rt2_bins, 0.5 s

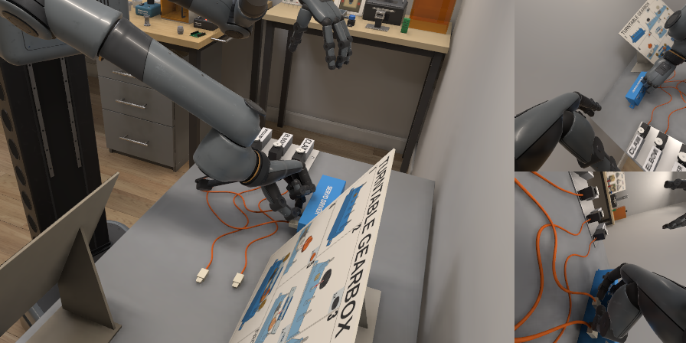R 671 144 32, 59 26 -77, -26 96 12, 1, tips 16 33 108, 25 55 110, 6 45 63, -14 43 56. L 491 354 245, 0 0 -100, -100 0 0, 96, tips 17 13 122, 29 -106 123, 6 -107 125, -18 -107 121. Base. Camera 1064 -431 564, -56 62 -55, 71 70 8

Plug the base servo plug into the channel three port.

0 124 129 126 128 128 128 255 127 124 131 128 133 132 128 128 127 128 129 127 128 128 128 128 128 128 0 128 128 128 128 128 128 128 128 128 128 128 128 128 128 128
